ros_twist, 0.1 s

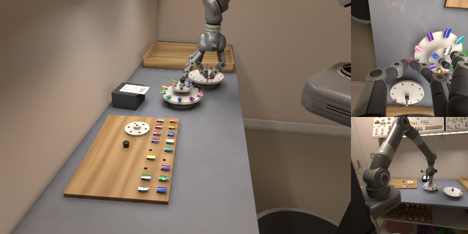R 605 23 157, 0 0 -100, 73 68 0, 3, tips 0 -15 176, 30 100 174, 0 11 178, -30 100 174. Base. Camera -113 880 580, 63 -59 -50, -67 -74 2

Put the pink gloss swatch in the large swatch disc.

twist: {linear: {x: 0.124, y: -0.246, z: 0.032}, angular: {x: -0.02, y: 0.09, z: 0.03}}
gripper: {position: 0.000}
thumb: {thumb_x: 0.000, thumb_y: 0.000, thumb_z: 0.000}
index: {index_x: 0.000, index_y: 0.000, index_z: 0.000}
middle: {middle_x: 0.000, middle_y: 0.000, middle_z: 0.000}
ring: {ring_x: 0.000, ring_y: 0.000, ring_z: 0.000}
cmd_vel: {linear: {x: 0.000, y: 0.000}, angular: {z: 0.00}}
